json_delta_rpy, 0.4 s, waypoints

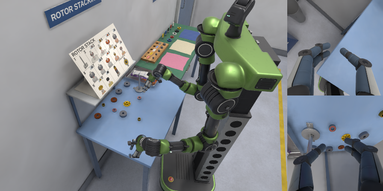R 443 -301 134, 48 12 -87, 0 99 14, 47, tips 0 -33 146, 12 31 147, -12 32 147. L 466 264 106, 47 0 -88, 23 -97 12, 24, tips 0 21 146, 12 -20 147, -12 -20 146. Base. Camera 360 841 1153, 6 -71 -70, -99 -10 2

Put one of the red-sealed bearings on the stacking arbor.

{"right": {"position": {"x": -2.7, "y": -1.9, "z": 0.6}, "rotation": {"roll": 0.1, "pitch": -0.1, "yaw": 0.0}, "thumb": {"thumb_x": 0.0, "thumb_y": -0.2, "thumb_z": 0.0}, "index": {"index_x": 0.0, "index_y": 0.3, "index_z": 0.0}, "middle": {"middle_x": 0.0, "middle_y": -0.4, "middle_z": 0.0}}, "left": {"position": {"x": -2.5, "y": -1.9, "z": 2.0}, "rotation": {"roll": 0.1, "pitch": -0.1, "yaw": 0.0}, "thumb": {"thumb_x": 0.0, "thumb_y": -0.4, "thumb_z": 0.0}, "index": {"index_x": 0.0, "index_y": -0.1, "index_z": -0.1}, "middle": {"middle_x": 0.0, "middle_y": 0.5, "middle_z": -0.1}}, "base": {"forward": 10.2, "left": 10.2, "turn_left": 0.1}}
